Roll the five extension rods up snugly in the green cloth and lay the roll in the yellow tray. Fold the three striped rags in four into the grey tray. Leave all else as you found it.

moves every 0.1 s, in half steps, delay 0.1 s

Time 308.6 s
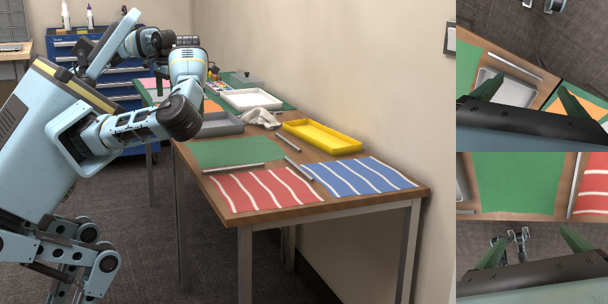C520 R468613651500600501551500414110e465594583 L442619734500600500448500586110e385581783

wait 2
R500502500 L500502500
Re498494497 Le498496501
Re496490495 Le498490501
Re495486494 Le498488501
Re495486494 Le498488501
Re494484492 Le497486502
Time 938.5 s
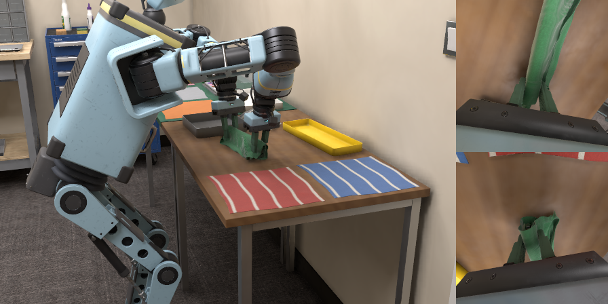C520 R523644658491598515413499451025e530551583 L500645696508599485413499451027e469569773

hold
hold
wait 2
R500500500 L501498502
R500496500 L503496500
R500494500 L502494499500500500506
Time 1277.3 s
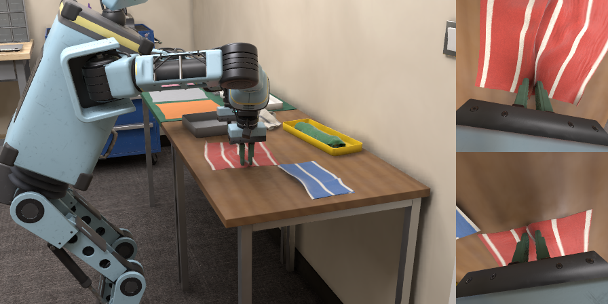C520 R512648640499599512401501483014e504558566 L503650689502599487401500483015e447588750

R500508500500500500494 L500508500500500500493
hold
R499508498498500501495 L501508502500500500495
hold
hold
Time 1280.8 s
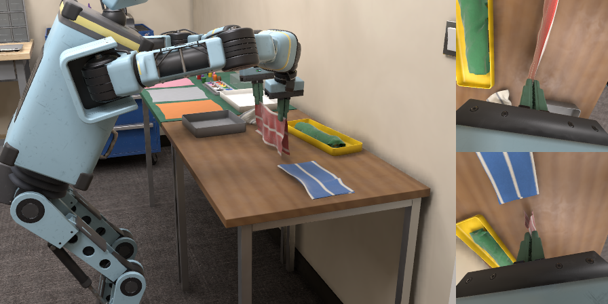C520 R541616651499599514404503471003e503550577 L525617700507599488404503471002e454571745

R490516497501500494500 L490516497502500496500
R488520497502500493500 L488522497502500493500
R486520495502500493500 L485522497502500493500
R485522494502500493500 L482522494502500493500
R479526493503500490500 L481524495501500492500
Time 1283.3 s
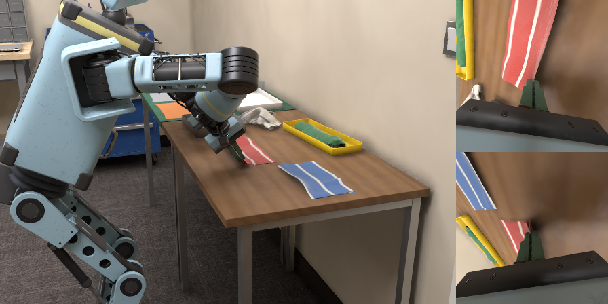C520 R507646640549582529421556476003e503562562 L492647690558582503421556476002e434593761

R478506494503500490500 L479508493504498489500
R481506495502498493500 L482506494503500490500
R488504497501498494500
R497502500500500497500 L497500500
hold
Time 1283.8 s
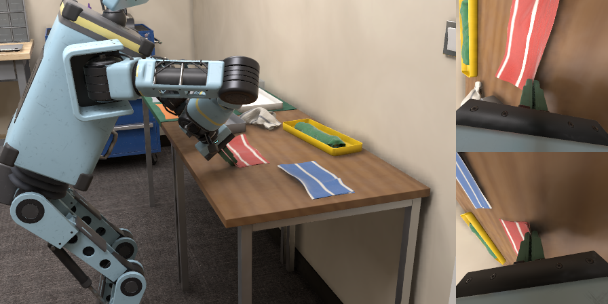C520 R502647639555577531426563477003e504566563 L487648688564577505426563477002e432597760

L500500500
hold
hold
R503496500500500500512 L503496500500500500512
R506492501 L506492501
R507492502 L503496500e506488501
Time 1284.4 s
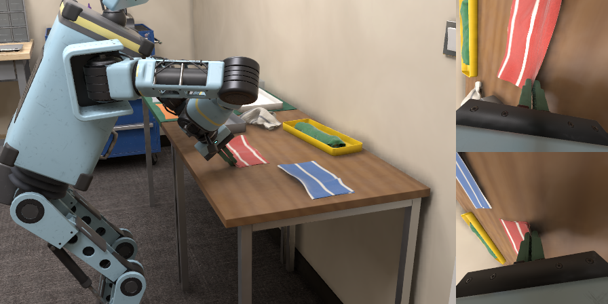C520 R503646639555577531426563477013e504565563 L488647689564577505426563477014e433596760

R503496500 L501496502e504490502
R496496498 L496496501
R489498496 L490498500
R487496493 L484496500
R485496491 L482496499
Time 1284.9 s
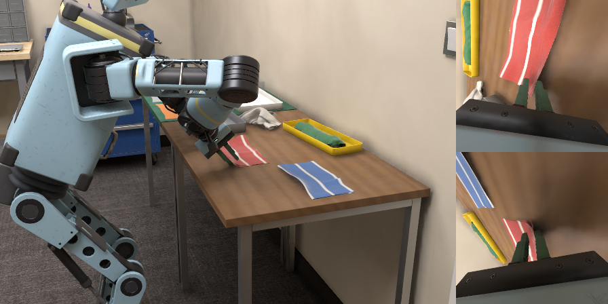C520 R502645639555577531425563477015e504565562 L487646689563577505425563477014e433595761

R484492490e499494498 L482492499
R484486492500500503500e499486498 L483486498500500503500
R483478498497500510500e497476500 L484480492497500512500
R481476502493500521504e496466498 L484476490494500522504
R488470501491502527500e494452492 L490470490493500526500
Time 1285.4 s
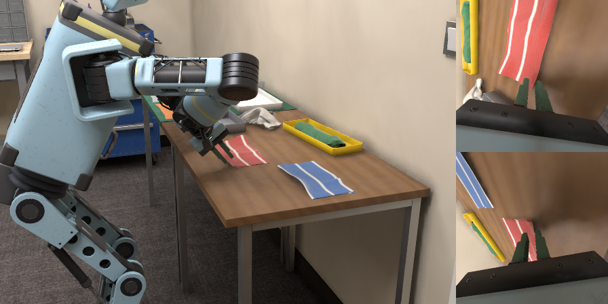C520 R497642637551580530422558476015e503560561 L482643688559581503422558476014e434592761

R496468501491502530500e492446486 L496468495492500529500
R501472502493500526500e490452487 L502472499493500526500e510476500
R504482502496500521500e493466491 L504480502493500521500e505480503
R503492500497500512500
hold
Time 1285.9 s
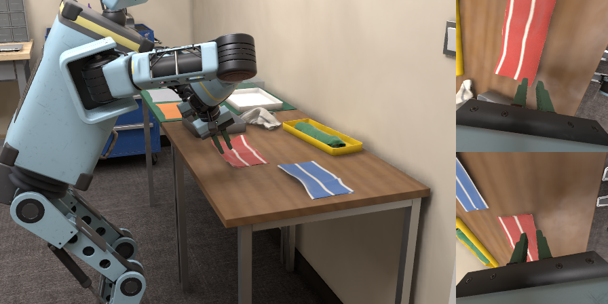C520 R497635637532592524411538474019e501550559 L481636687540592498411538473018e436586762

hold
hold
hold
R500500500497496500503 L504498502498496504503
R500498500496490501500 L510494503497490505504
R500496500494484499500 L518492506496484508500
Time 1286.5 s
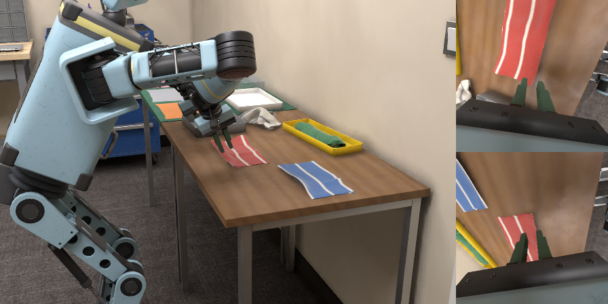C520 R497635638531592524412537471022e501549559 L482636687538592498411536471022e436586761

R502496499493480501500 L522490508496480511500
R502496499490476500500 L525488509494476512500
R502494499488474501504 L525490509493474513503
R502494499487472503500 L526490510493474513500
R503496500488472501500 L526490510493472513500
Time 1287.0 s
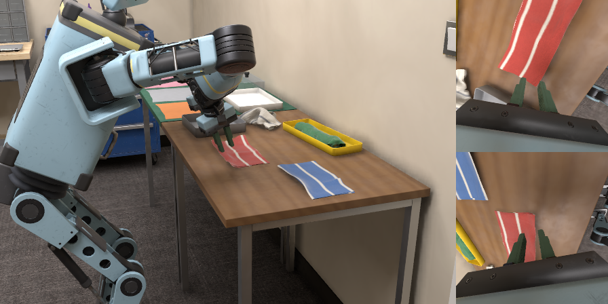C520 R497633637526594521420533450026e500545560 L488633689528596500416525451025e439585759

R502498499488472501500e497482512 L526492507493472513500
R503498500488472501503 L523494507494472515503
R503496500488472501500 L522494508494472515500
R503500498488472501500 L522496506493474513500
R504498499488472501500 L522498506493474513500
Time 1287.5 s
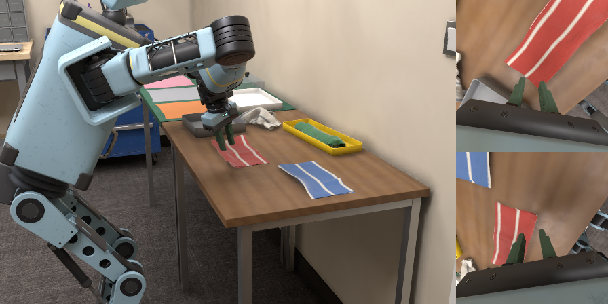C520 R498633637519597517436525428029e500541562 L494631692516599499430510430028e443584756

R503500500488472501504 L519500505494472512505
R504500502489472499500e499490518 L519500505496470511500
R505500503490472497503 L521500504497470510503
R505500506492472499500 L522502503499470508500
R505502506494472499503 L523502500498470507503
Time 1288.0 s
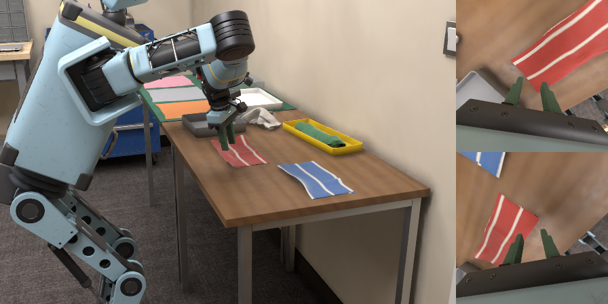C520 R499633638516598511457517411036e500539566 L500631693505600497450501413036e447584752

R503504510493470498500 L525504496498470507500
R504504515493470498503 L523504494499470508500
R504504518492470499500e503498526 L522506493499470508500
R504504518492472499503e503498526 L521506491499470508505
R503504520493472498500e502500529 L520506487499470508500
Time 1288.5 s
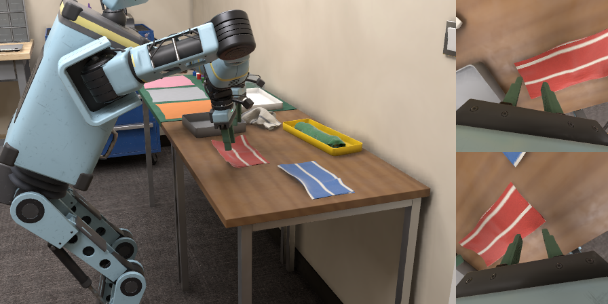C520 R500634641515599509483511402045e500540572 L506632692499600497477496403044e451585745

R502504522493472498503e502502529 L520506484498470507503
R501506524493470498500e502502532 L518508481498470507500
R501508527493470498504e502504534 L516512478499470508504
R498512537494472499500e502508542 L517516469502470509500
R493516546494476499503 L516520459502470509503
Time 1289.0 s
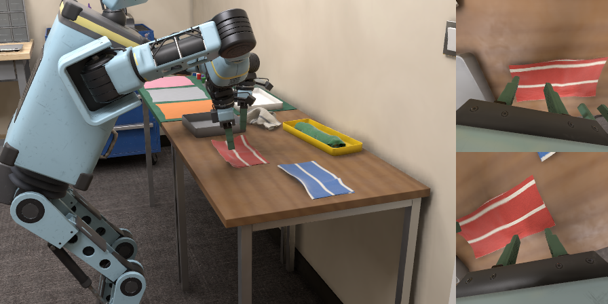C520 R500635648515599506510505401052e501541581 L511635687492600494505495400051e456587737

R490522559496478501500 L519526447503472508500
R487526564496480501500 L520534438505476506500
R488524555496486501500 L517530444504482505500
R492518542497490500500 L512522460502488503500
R496510524 L507510479503494500500
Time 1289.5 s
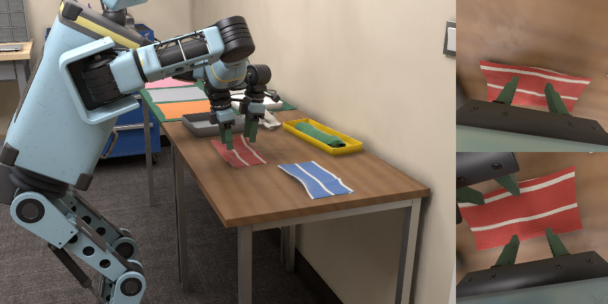C520 R497641662513599504527500404055e500547596 L516642673487599495527499404054e462589722

hold
L502500499
L500500500
hold
hold
R500510500 L500510500
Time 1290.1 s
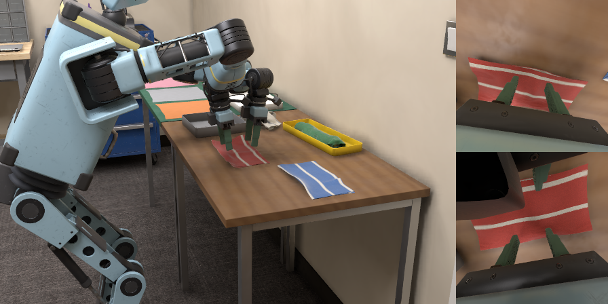C520 R497642664513599504529500404055e500548597 L516643671487599496529500404054e462589720

R500520500 L499522498
R501524502 L497528500498500501500
R501522502 L497524500
R498514501 L498516501
hold
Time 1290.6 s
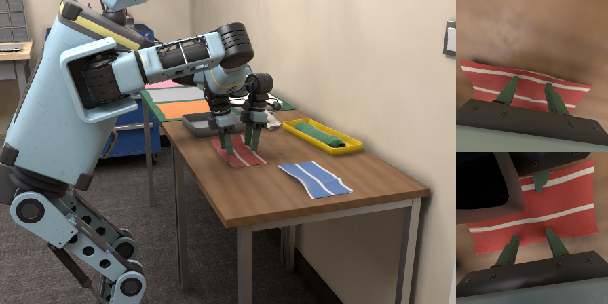C520 R497647665513599504529500404055e501551599 L516648671486599495529499404054e462591720

R500500500
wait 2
R500502500 L500502500
R500504500 L500504500
R500506500 L500506500
R500508500 L499508498
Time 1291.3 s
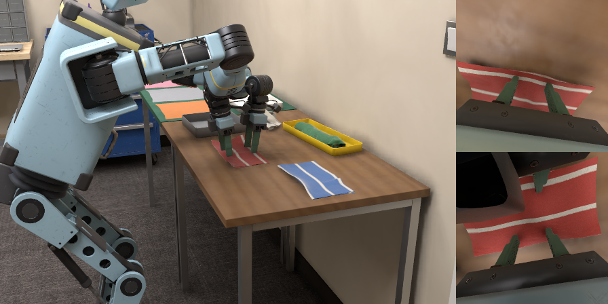C520 R497648665513599504529500404055e501552599 L516649671487599495529499404054e462592720

R500508500 L499508498
R500508500 L500510500
hold
hold
hold
L499508498501498502500
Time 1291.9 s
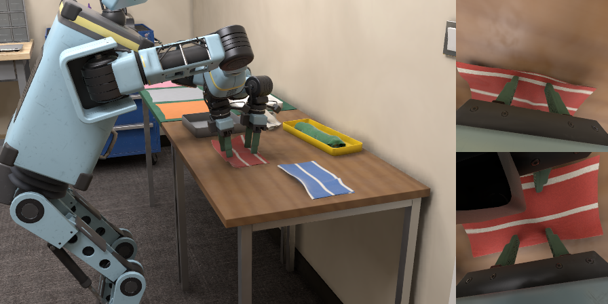C520 R497648665514599504529500404054e501552599 L516649671487599496529500404054e462592720

hold
hold
R500506500 L500506500498500501503
L500508500500502500503
hold
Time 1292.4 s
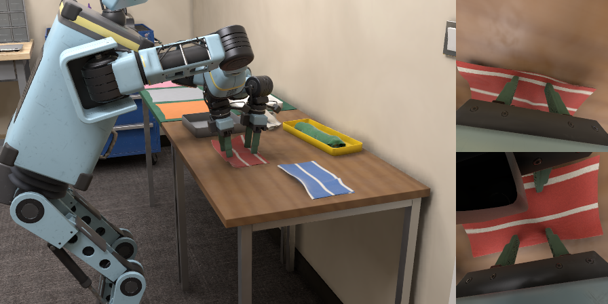C520 R497648665513599504529500404054e501552599 L516649671487599496529500404057e462592719

L500508500500500500497
hold
hold
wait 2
R500506500500500500493 L500508500500500503494
hold
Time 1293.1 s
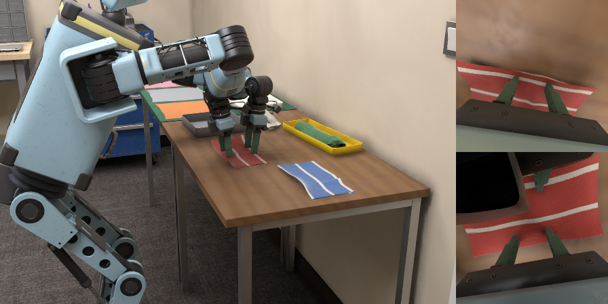C520 R497648665513599504529500404054e501552599 L516649671487599497529500404049e462592719

hold
L498506501
R500508500500500500493 L498508501500500500493
hold
hold
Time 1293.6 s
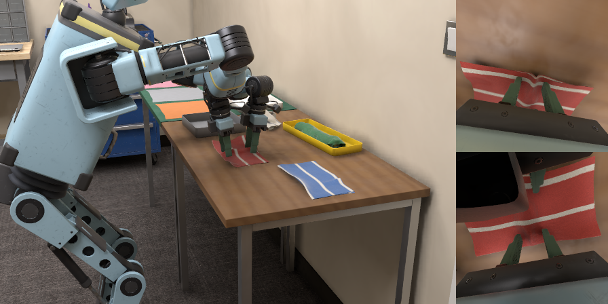C520 R497648665514599504529500404041e501552599 L516649671487599496529500404041e462592719

hold
R499506498498500501492 L500508500501500502492
hold
R502508499
hold
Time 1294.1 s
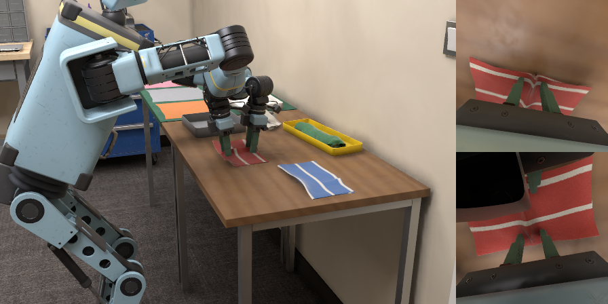C520 R497648665513599504529500404034e501552599 L516649671486599497529501404034e462592719

R502508499500500500493 L500508500498500501493
hold
hold
R502506499
R502506499500500500492 L498508501500500500493
hold
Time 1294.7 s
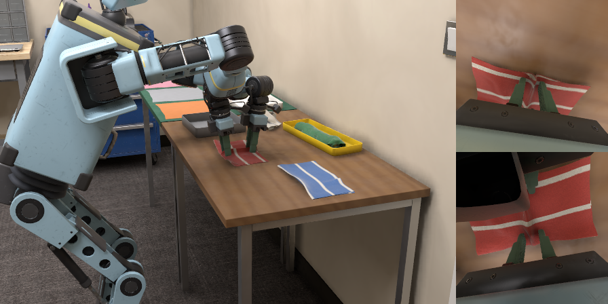C520 R497648665513599504529500404021e501552599 L516649671486599496529500404021e462592719

R500508500
hold
R500506500500498500493 L500510500501500502492
hold
R500508500 L498508501
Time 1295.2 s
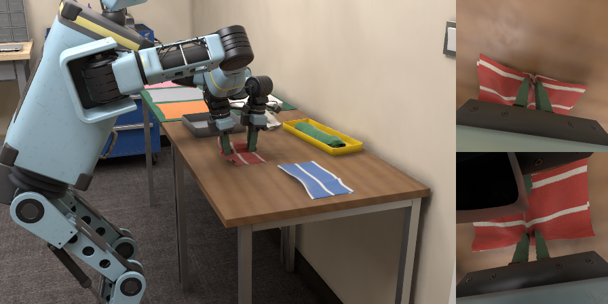C520 R497648665514599504529500404013e501552599 L516649671487599497529501404013e462592719

hold
R500506500500500500495 L498508501498498501495
hold
L500510503501500502500
R500508500
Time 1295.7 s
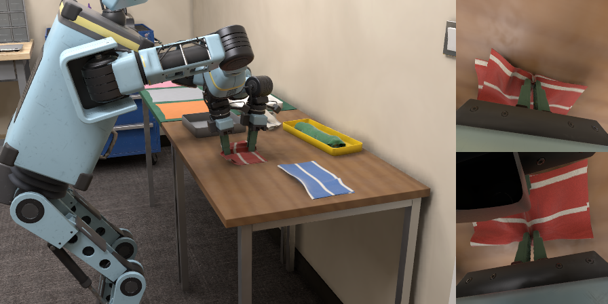C520 R497648665514599504529500404008e501552599 L516649671487599496529500404008e462592719

R500508500498500501495 L500508503
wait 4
R500506497
hold
R500508497
hold
hold
hold
R500508497500500500500 L500510503
hold
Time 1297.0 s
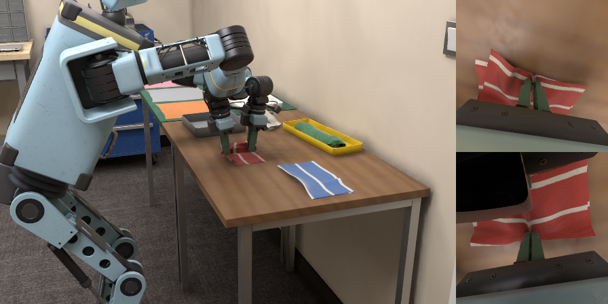C520 R497648665514599504529500404002e501552599 L516649671486599496529500404008e462592719

hold
L500508503
hold
R500506497
hold
hold
R500508497
hold
hold
L501510502
hold
L500508503
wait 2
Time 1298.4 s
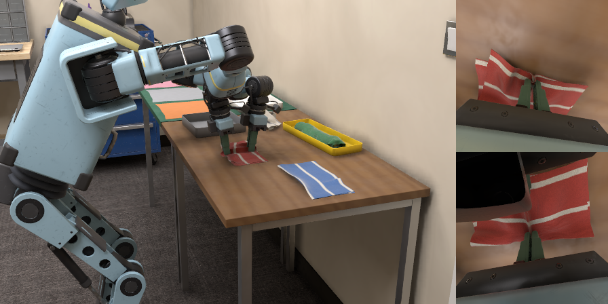C520 R497648665514599505529500404002e501552599 L516649671486599496529500404008e462592719

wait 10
L500510503
hold
L500508503
hold
hold
hold
hold
hold
hold
hold
hold
L501510502
hold
L500508503
hold
hold
hold
hold
hold
R500498497498500501500 L500500503500500500500
R499488498 L501492504
R500478500 L502480503
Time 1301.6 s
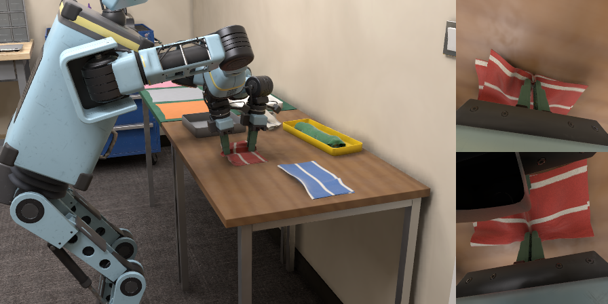C520 R497648665513599504529500404002e501551598 L516649671486599496529500404008e462591720

R497470500 L501470502
R499464498 L500464500
R499460498 L500460500
R498456501 L500456500
R496454501 L496454501
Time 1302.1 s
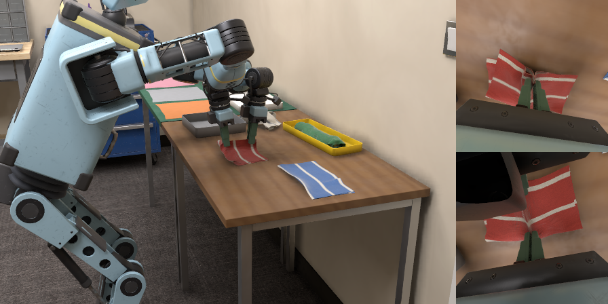C520 R497639665513599504529500404002e500546596 L516640671486599496529500404007e463587721

R493454501 L493454501
R492452499 L493452501
R490454500e491468495 L492454499
R488454501 L490454500e501472512
R487458500498500501500 L487458500e501466514
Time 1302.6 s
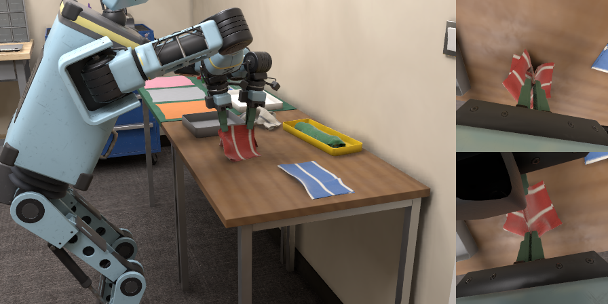C520 R495626665513599504529500404002e498538593 L514627671486599496529500404007e463581723

R487462500 L488462501e500468516
R487466500 L487466500e500468513
R486470498 L487470500e497466515
R487474500 L489474499e499474508
R492484499 L490484500e498488507
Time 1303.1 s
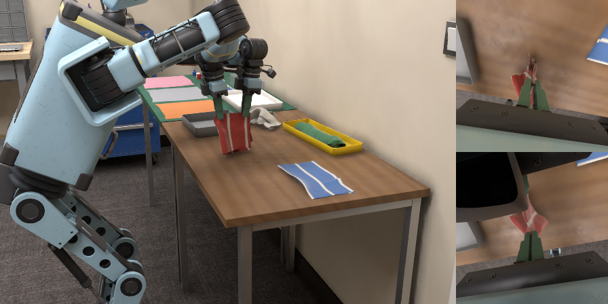C520 R491616664513599504529500404002e496533592 L511618671487599496529500404007e463572727

R494492499 L494492499
hold
R500500500
hold
hold
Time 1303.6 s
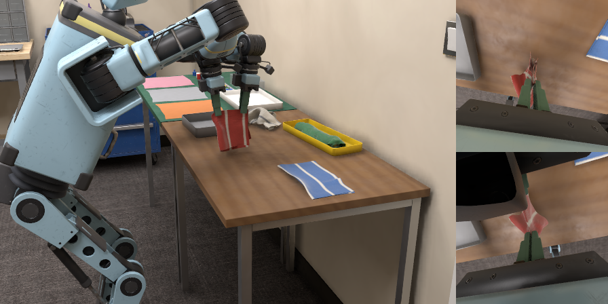C520 R490615664513599504529500404002e496532592 L510616671486599496529501404007e463572727

hold
hold
hold
hold
hold
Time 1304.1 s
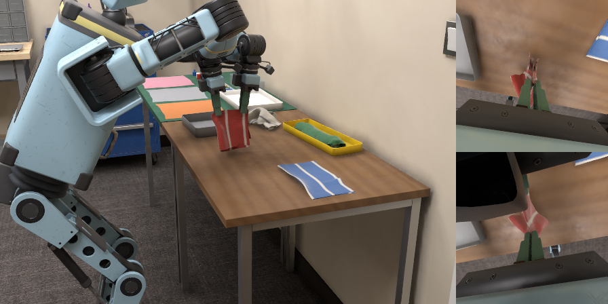C520 R490615664513599504529500404002e496532592 L510616671486599496529500404007e463572727

hold
hold
hold
hold
R500504497 L500504497
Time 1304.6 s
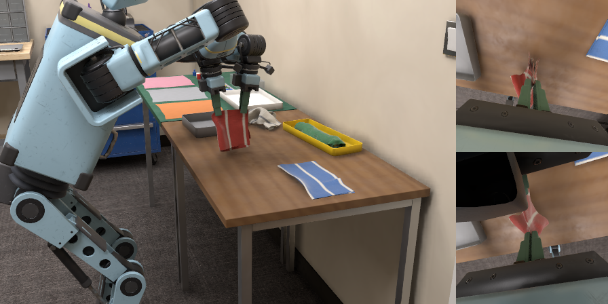C520 R490615664513599504529500404002e496532592 L510616671486599496529500404007e463572727

R502510493 L502510493499498498500
R505518486500498500500 L504516489499496498500
R505522483500496500500 L503520485500496500500
R504524482502494499500 L503524485500494500500
R504522482 L503522485
